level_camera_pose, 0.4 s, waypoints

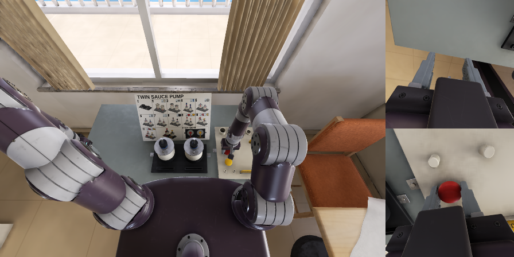R 205 845 364, 0 100 -1, 100 0 0, 40. L -465 651 264, 1 100 -1, 100 -1 2, 54. Base. Head 0 58. Camera 865, 0 85 53, 100 0 0
R551711341500600499600500500040 L384663316501600499600499502054 B500500500 E500500

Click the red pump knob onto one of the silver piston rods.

R531679341500600499600500500030
